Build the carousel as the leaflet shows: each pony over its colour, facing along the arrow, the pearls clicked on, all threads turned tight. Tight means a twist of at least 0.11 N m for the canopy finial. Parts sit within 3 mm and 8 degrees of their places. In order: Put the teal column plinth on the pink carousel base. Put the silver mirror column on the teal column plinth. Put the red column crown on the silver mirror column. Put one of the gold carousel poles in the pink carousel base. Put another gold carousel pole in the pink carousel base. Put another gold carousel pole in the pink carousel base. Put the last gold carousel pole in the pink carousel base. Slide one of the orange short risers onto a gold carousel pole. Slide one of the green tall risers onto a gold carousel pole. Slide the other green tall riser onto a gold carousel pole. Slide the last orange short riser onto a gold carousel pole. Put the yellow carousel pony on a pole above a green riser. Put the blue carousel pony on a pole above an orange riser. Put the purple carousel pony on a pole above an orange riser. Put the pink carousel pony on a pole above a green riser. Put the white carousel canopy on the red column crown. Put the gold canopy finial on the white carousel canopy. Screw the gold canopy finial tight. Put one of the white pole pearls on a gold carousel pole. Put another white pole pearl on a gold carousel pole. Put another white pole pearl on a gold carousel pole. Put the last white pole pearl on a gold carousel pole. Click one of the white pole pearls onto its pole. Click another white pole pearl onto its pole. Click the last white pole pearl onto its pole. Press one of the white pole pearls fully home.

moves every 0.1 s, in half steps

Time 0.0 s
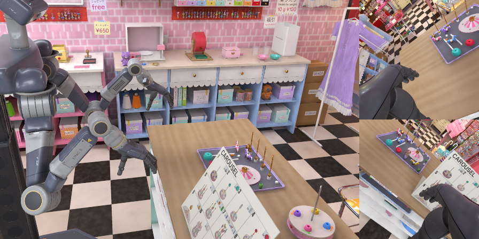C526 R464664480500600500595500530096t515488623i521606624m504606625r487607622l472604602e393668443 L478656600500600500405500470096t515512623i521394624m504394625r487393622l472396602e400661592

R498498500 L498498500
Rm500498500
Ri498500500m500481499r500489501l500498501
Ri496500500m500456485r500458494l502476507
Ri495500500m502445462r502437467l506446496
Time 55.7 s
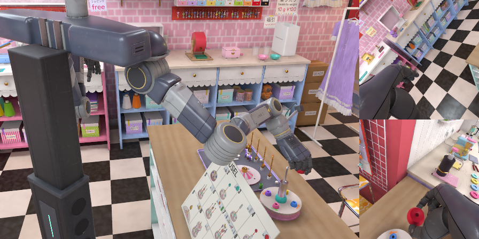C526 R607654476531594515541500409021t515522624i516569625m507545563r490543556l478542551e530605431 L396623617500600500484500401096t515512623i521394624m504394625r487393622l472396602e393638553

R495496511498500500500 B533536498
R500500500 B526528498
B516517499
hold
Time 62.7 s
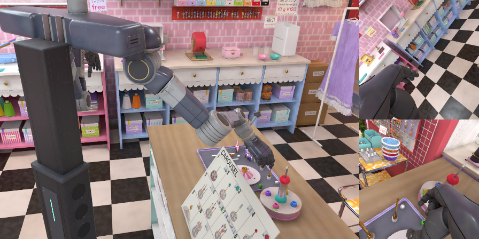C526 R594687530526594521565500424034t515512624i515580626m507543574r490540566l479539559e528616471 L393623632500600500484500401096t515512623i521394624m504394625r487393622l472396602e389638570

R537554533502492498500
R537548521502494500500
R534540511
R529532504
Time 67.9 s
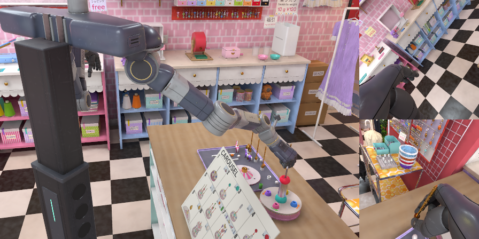C526 R619686525520594527579500439001t515535624i516557625m507544566r490541558l479541553e533611479 L393623632500600499484499401096t515512623i521394624m504394625r487393622l472396602e389638570

R538456410502464500500m500500497l500501498e497478409
R529468405500462500500m500501498r499501499e490482417
R517480405500462500500e483486422
R506490404500462500500e478486430
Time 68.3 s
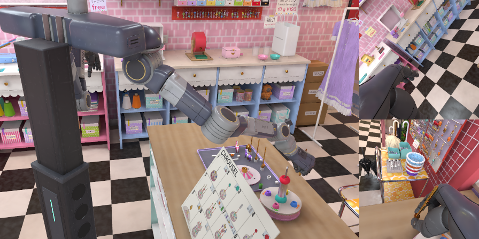C526 R625680504511594532593501463001t515535624i516557625m507545563r490542556l478541551e531607460 L393623632500600500484500401096t515512623i521394624m504394625r487393622l472396602e389638570

R495502408500464498500m500501499r500502499l500501500e475492441
R484512415500468498500
R473524427500474500500
R466532444500480500500
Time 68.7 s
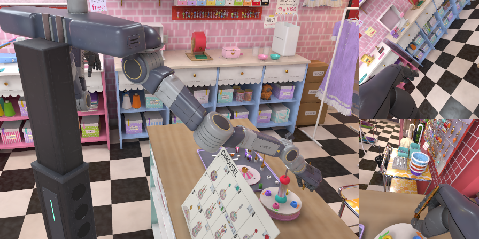C526 R621684487505594534599500484002t515535624i516557625m507546563r490543556l478542551e525607448 L393623632500600500484500401096t515512623i521394624m504394625r487393622l472396602e389638570

R462538461500486500500
R464536477500492500500
R470528488500496500500
R483512496
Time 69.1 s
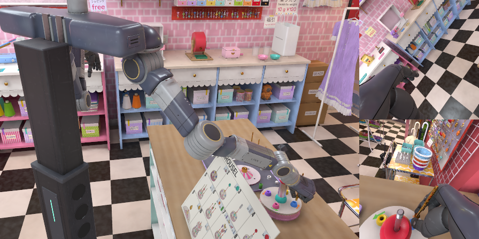C526 R615692482503594534599500490002t515535624i516557625m507546563r490543556l478542551e518613446 L393623632500600500484500401096t515512623i521394624m504394625r487393622l472396602e389638570

R494500499
hold
hold
R496500501498500498500
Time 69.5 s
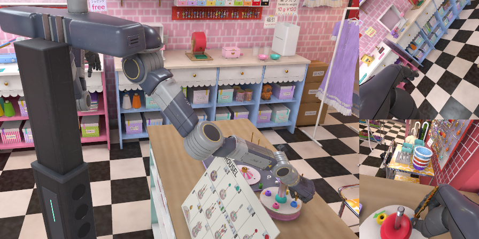C526 R615692482503594534599500490002t515535624i516557625m507546563r490543556l478542551e518613446 L393623632500600500484500401096t515512623i521394624m504394625r487393622l472396602e389638570

R494504501496500499500e504494497
R494506501
R496502501
R498504500
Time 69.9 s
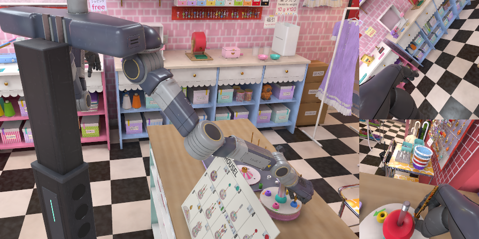C526 R614693482504595532599500490002t515535624i516557625m507546563r490543556l478542551e518612445 L393623632500600500484500401096t515512623i521394624m504394625r487393622l472396602e389638570

R498504498
R498506500
R498508500
R496510501
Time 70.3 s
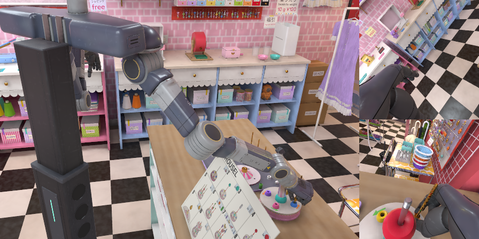C526 R614695482504595532599500490002t515535624i516557625m507546563r490543556l478542551e519613447 L393623632500600500484500401096t515512623i521394624m504394625r487393622l472396602e389638570

R496512499
R498510498t502509497i501492497
R500506498t502506498i501495498m500499500
Rt501505499i500497499m500499502r500499502l501499501
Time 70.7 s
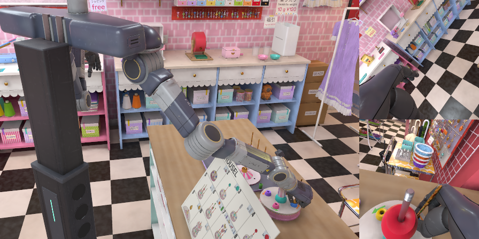C526 R614698482503595533599500490002t516534624i516557625m507545563r490543556l478542551e519615448 L393623632500600500484500401096t515512623i521394624m504394625r487393622l472396602e389638570

Rm500499503l501499502
Rr500499502l501499502
Rm500500502r500499502
Rt500504499r500500501
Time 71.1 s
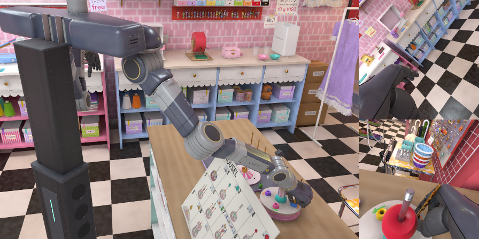C526 R614697482503595532599500490002t516534625i516558625m507544566r490542559l479541553e519615449 L393623632500600500484500401096t515512623i521394624m504394625r487393622l472396602e389638570

Rt500501500i500499500m500500499r500500499
Rt500499500i500501500m500500499l500500499
Rt500498500i500502500
Rt500497500i500504500
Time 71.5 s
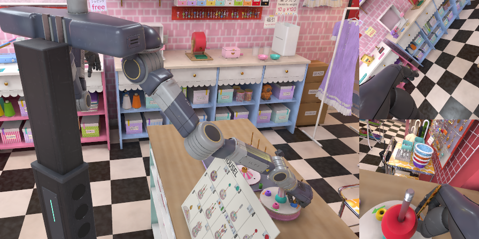C526 R614697482504595532599500490005t516532625i516560625m507544565r490542558l478541552e519615448 L393623632500600500484500401096t515512623i521394624m504394625r487393622l472396602e389638570

Rt500496500i499505500
Rt499494500i499506500m500499503r500499504l500499503
Rt499496500m500498504l500499504
R496498501m500500503l500499503
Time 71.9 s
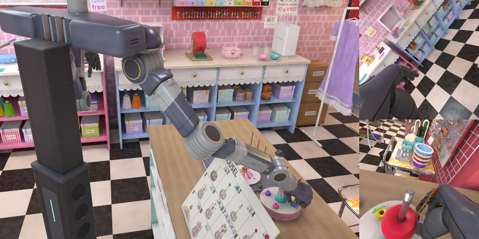C526 R614698482504595532599500490013t515527625i515566625m507543568r490541561l478540555e519615449 L393623632500600500484500401096t515512623i521394624m504394625r487393622l472396602e389638570

Ri500501500m500500502r500500502l500500502
R498496500m499500502r500500502
R498480500r500500502l501500502
R498460498m500500502r500500502
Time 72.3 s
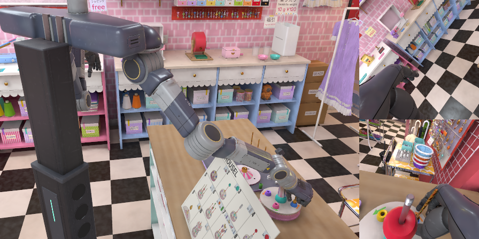C526 R614695483504595532599500490013t515527625i515567625m506543570r490541563l478540557e518614447 L393623632500600500484500401096t515512623i521394624m504394625r487393622l472396602e389638570

R497442496m500500502r500500502l500500502e499468466
R496430499m500500502r500500502
R496418501m500500502l500500501
R498410500m500500502r500499501
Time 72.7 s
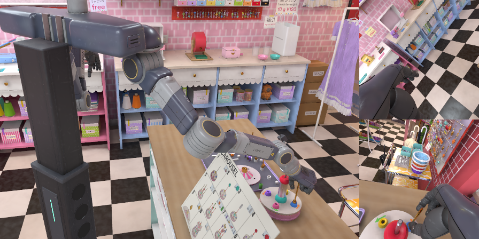C526 R614679482504595532599500490013t515527625i515567625m506543573r490541566l478540559e517607439 L393623632500600500484500401096t515512623i521394624m504394625r487393622l472396602e389638570

R498404502500504500500m500501502l501499501e499458468
R495406509502512500500e500460472
R493422519506522499500e500476484
R490442526508532499500
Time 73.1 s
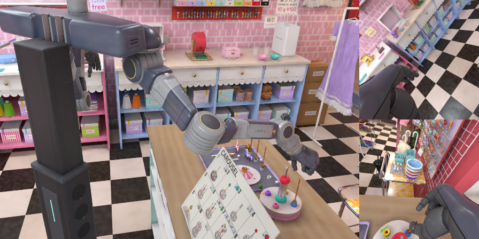C526 R613661485508594534597499477014t515527625i515567625m506543574r490540566l479539560e517600433 L393623632500600500484500401096t515512623i521394624m504394625r487393622l472396602e389638570

R490456530508536499500
R492468529508538499500
R492476529508538497500
R490478532507538495500
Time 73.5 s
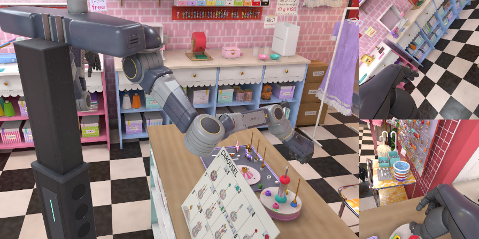C526 R612654492520592535587500450014t515527625i515567625m506544574r490540566l479539560e517603436 L393623632500600500484500401096t515512623i521394624m504394625r487393622l472396602e389638570

R490482530507538495500e516516528
R490486530507536495500
R490488532505536495500
R488490532505538495500
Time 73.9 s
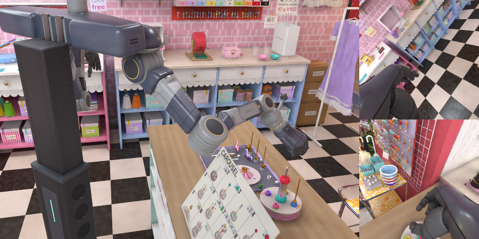C526 R611651499533589531569500428014t515527625i515567625m506544574r490540566l479539560e521607443 L393623632500600500484500401096t515512623i521394624m504394625r487393622l472396602e389638570

R490492532505538493500
R490494532505536493500e527508547
R490496532505536493500e529504550
R490498532503538493500e528504557
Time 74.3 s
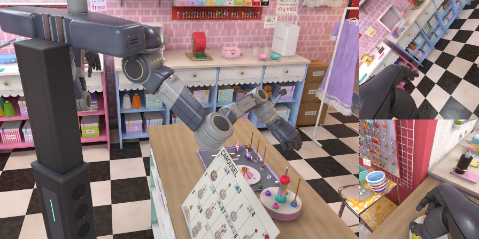C526 R610650505546586523546500411014t515527625i515567625m506544574r490540566l479539560e526610454 L393623632500600500484500401096t515512623i521394624m504394625r487393622l472396602e389638570

R490500532503538493500
R490502532503536493500
R490508532503536493500
R492514531501536492500
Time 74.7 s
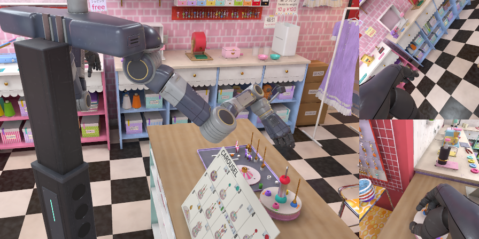C526 R609651512555583511519500402014t515527625i515567625m506544574r490540566l479539560e531611468 L393623632500600500484500401096t515512623i521394624m504394625r487393622l472396602e389638570

R492522525501530492500
R493528519501524496500
R495518509500514498500
hold
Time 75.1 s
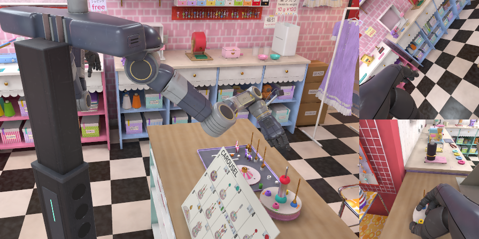C526 R608656516559581502504500400014t515527625i515567625m506544574r490540566l479539560e532612479 L393623632500600500484500401096t515512623i521394624m504394625r487393622l472396602e389638570

hold
R498498498
B501501500
B505505500
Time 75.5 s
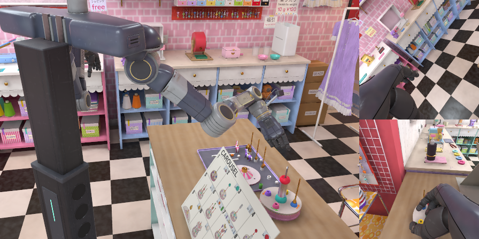C526 R608656516559581502504500400014t515527625i515567625m506544574r490540566l479539560e532612479 L393623632500600500484500401096t515512623i521394624m504394625r487393622l472396602e389638570

B514514500
B524523501
B532531501
B537537501
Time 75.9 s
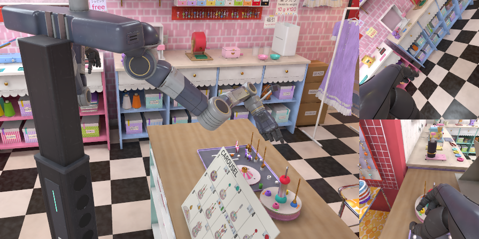C526 R605656531559581503505500400014t515527625i515567625m506544574r490540566l479539560e530612493 L390623647500600500484500401096t515512623i521394624m504394625r487393622l472396602e386638583

B541541501
B543542501
B541541500
B537537500
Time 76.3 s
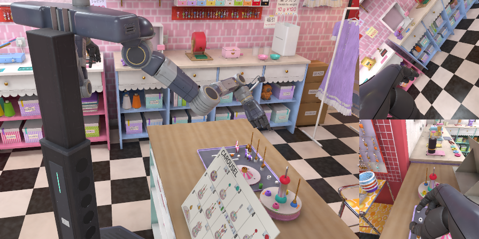C526 R599656558559581502505499400014t515527625i515567625m506544574r490540566l479539560e524612518 L384624674500600499484499401096t515512623i521394624m504394625r487393622l472396602e381638608

B532531501
B525524501
B515516500
B506506500
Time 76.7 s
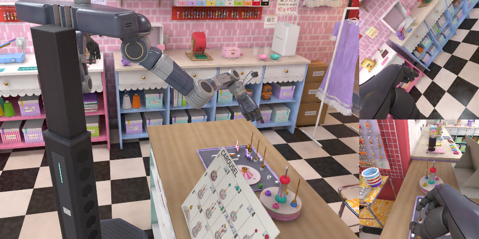C526 R595656572559581502505499400014t515527625i515567625m506544574r490540566l479539560e520612533 L380624688500600499484499401096t515512623i521394624m504394625r487393622l472396602e377638624

hold
hold
hold
hold
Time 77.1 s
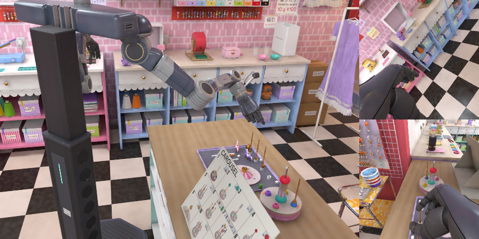C526 R596656570559581503505500400014t515527625i515567625m506544574r490540566l479539560e521612534 L381623685500600500484500401096t515512623i521394624m504394625r487393622l472396602e377638624

hold
hold
hold
hold
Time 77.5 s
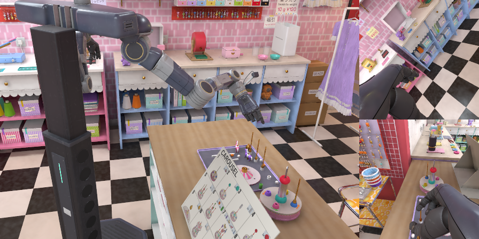C526 R596656571559581503505500400014t515527625i515567625m506544574r490540566l479539560e521612534 L381623687500600499484500401096t515512623i521394624m504394625r487393622l472396602e377638624

hold
hold
R498508500e501508504 L498510500e500510502
R498524502e501524504 L498526500e500526502
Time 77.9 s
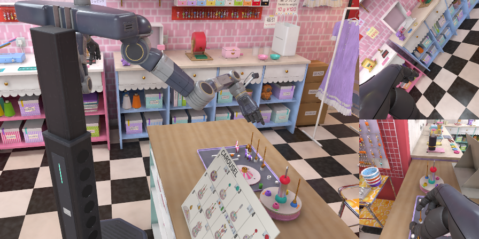C526 R596658571559581503505500400014t515527625i515567625m506544574r490540566l479539560e521613534 L381625686500600500484500401096t515512623i521394624m504394625r487393622l472396602e377639624

R498538500e501538504 L498540500e500538498
R498546498e499544504 L498548500e499544492
R498546498e499542504 L498548498e499544492
R498542498e501540504 L498544498e501542496
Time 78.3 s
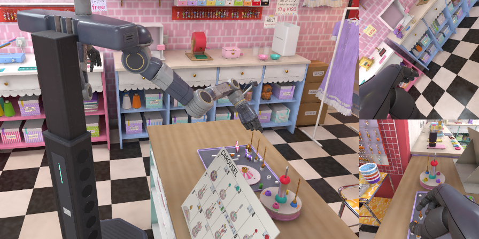C526 R596668571559581503505500400014t515527625i515567625m506544574r490540566l479539560e520622534 L381636686500600500484500401096t515512623i521394624m504394625r487393622l472396602e377648622

R498538498e500540502 L498538498e502540502
R496528499e502536500 L498528498e502536512
R496512501e504522499 L496514499e502522516
hold
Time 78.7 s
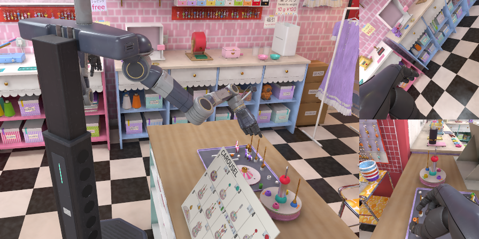C526 R596673571559581503505500400014t515527625i515567625m506544574r490540566l479539560e521630534 L381641686500600500484500401096t515512623i521394624m504394625r487393622l472396602e377656624

L498498498
hold
hold
R497520492
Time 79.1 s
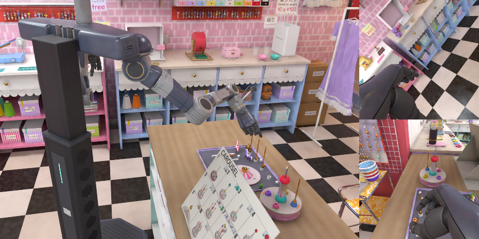C526 R596674571559581503505500400014t515527625i515567625m506544574r490540566l479539560e521629534 L381641686500600500484500401096t515512623i521394624m504394625r487393622l472396602e377655624

R498544488
R498562488
R497572492
R495574497
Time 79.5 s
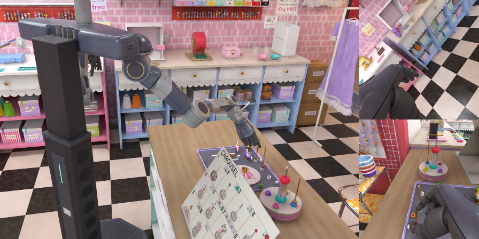C526 R596689569559581503505500400014t515527625i515567625m506544574r490540566l479539560e518634535 L381641686500600500484500401096t515512623i521394624m504394625r487393622l472396602e377655624

R496566499e493508523
R498554498
R498542498
R496522499
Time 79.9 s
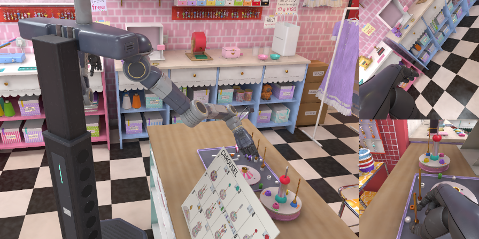C526 R596700569559581503505500400014t515527625i515567625m506544574r490540566l479539560e516636540 L381641686500600500484500401096t515512623i521394624m504394625r487393622l472396602e377655624

hold
R498498498
hold
R498500500
R500508500
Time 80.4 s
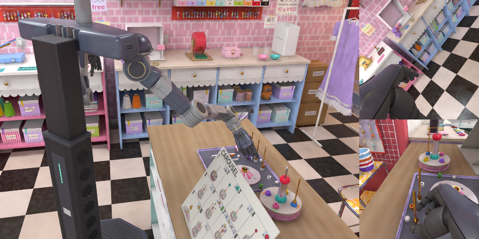C526 R596701569559581503505500400014t515527625i515567625m506544574r490540566l479539560e516636540 L381641686500600500484500401096t515512623i521394624m504394625r487393622l472396602e377655624

R500518500
R498522500500502500500
R498518500
R498512498
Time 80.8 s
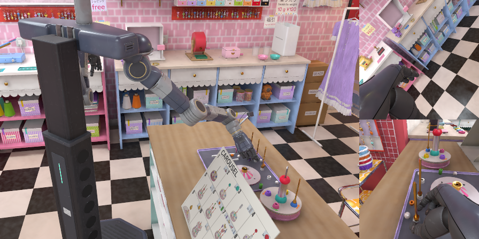C526 R596705569559581502504500400014t515527625i515567625m506544574r490540566l479539560e515636544 L381641686500600500484500401096t515512623i521394624m504394625r487393622l472396602e377655624

R498508498
hold
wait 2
Rt500507500i500495500
hold
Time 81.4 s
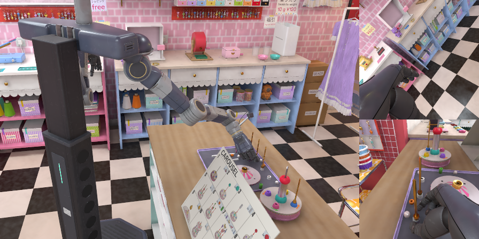C526 R596706569559581502504500400012t515528625i515566625m506544574r490540566l479539560e515636545 L381641686500600500484500401096t515512623i521394624m504394625r487393622l472396602e377655624

Rt500507500i500495500
Rt500506499i501495500
Rt500506499i501495500
Rt500501500i501495500
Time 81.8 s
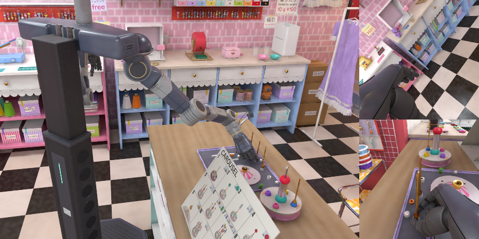C526 R596706569559581502504500400002t515535625i516560626m506544574r490540566l479539560e515636545 L381641686500600500484500401096t515512623i521394624m504394625r487393622l472396602e377655624

Rt500503499i500497499
Rt501508497i501493497m500500498r500501498l500501498
Rt501513496i501490496m500500497r500500497l501500497
Rm500500497r500500497l501500497
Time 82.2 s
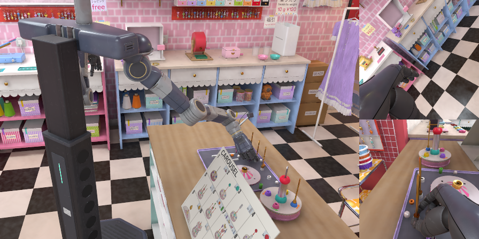C526 R596706569559581502504500400001t515535624i516558625m506544573r490540564l479539558e515636545 L381641686500600500484500401096t515512623i521394624m504394625r487393622l472396602e377655624

R498488498i502490496m500500497r500500497l501500497
R498472498m500500497r500500497
R492456497m500500497r500500497l500500498
R477446493i501490497m500500497r500500497l500500498
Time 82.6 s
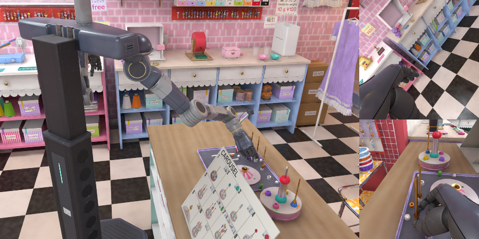C526 R596701569559581502504500400000t515536624i516558625m506544569r491540561l479539555e515636541 L381641686500600500484500401096t515512623i521394624m504394625r487393622l472396602e377655624

R463444479500502500500e492506443
R453446456500504500500m500500497r500501497l500501498e484510430
R452454434500506500500e471514425
R460462417500508500500t502511496m500500497l500501498e465514426
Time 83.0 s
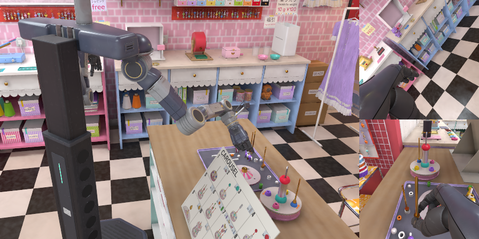C526 R587689560559581501502500400000t515536624i516559625m507544566r491541558l479540553e511639525 L381641686500600500484500401096t515512623i521394624m504394625r487393622l472396602e377655624

R469472408500510500500m500500497r499501499e462512433
R476480404500512500500e461510437
R482484402500512500500e462506443
R486488401500510500500m500501499r500501499l500501499e460502447
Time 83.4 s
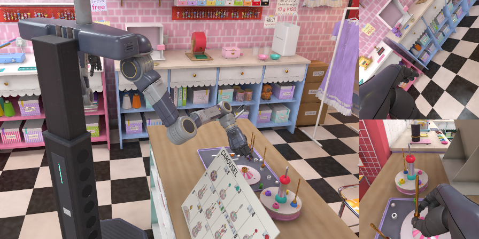C526 R581684539558581496493500400000t515536624i516559625m507544563r490541557l479541551e502641511 L381641686500600500484500401096t515512623i521394624m504394625r487393622l472396602e377656624

R490492400500510500500e461498453
R494494400498512500500e466498458
R498498399498512500500e470496462
R504500398500510498500e473492466
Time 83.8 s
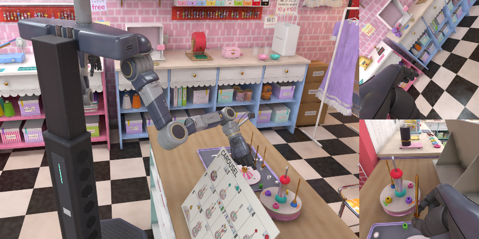C526 R580684516558581491485500401001t515536624i516559625m507545562r490542556l478542551e494641501 L381641686500600500484500401096t515512623i521394624m504394625r487393622l472396602e377656624

R508504400500510498500e478490471
R512508401500510500500e479506491
R517510407500510500500e478526517
R522514414500510500500e488528530
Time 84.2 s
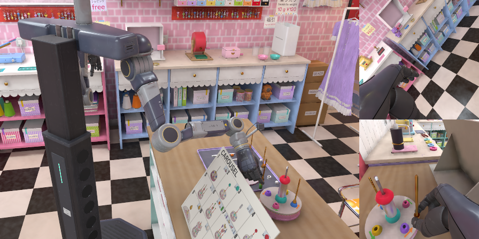C526 R584685494557581487478500402001t515536624i516559625m507545562r490542556l478542551e489642498 L381641686500600500484500401096t515512623i521394624m504394625r487393622l472396602e377655624

R528518427498508500500e507518531
R532520441498506500500e522506525
R533520461500504500500
R533518477
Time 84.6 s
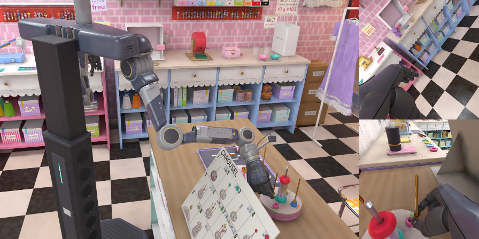C526 R591690481556581484473500404001t515536624i516559625m507545562r490542556l478542551e493643503 L381641686500600500484500401096t515512623i521394624m504394625r487393622l472396602e377656624

R525512488500502498500
R510504497
hold
hold
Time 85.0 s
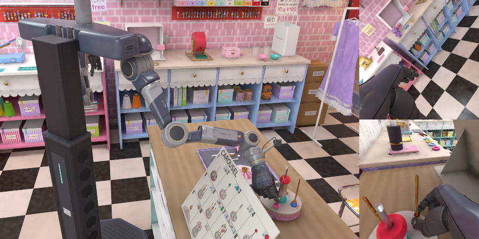C526 R595692479556581484472500404001t515536624i516559625m507545562r490542556l478542551e497642504 L381641686500600500484500401096t515512623i521394624m504394625r487393622l472396602e377656624

R496498501
hold
Rt503510497r500501500
R498500500
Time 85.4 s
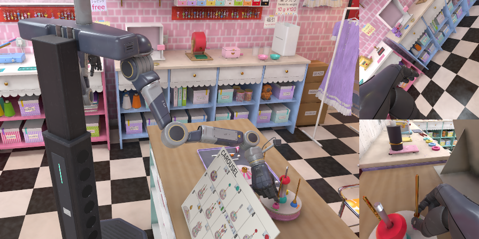C526 R595692479556581484472500404001t516536624i516559625m507545562r490543556l478542551e497642504 L381641686500600500484500401096t515512623i521394624m504394625r487393622l472396602e377656624

hold
hold
hold
R498498502494500503500
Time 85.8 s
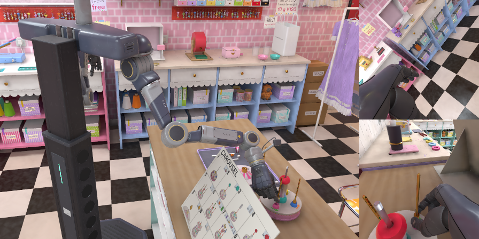C526 R595692479556581483472499404001t516536624i516559625m507545562r490543556l478542551e497642504 L381641686500600500484500401096t515512623i521394624m504394625r487393622l472396602e377656624

R499498504491500505500
R499498504489500506500
R498500502488500504500
R498502502492500501500
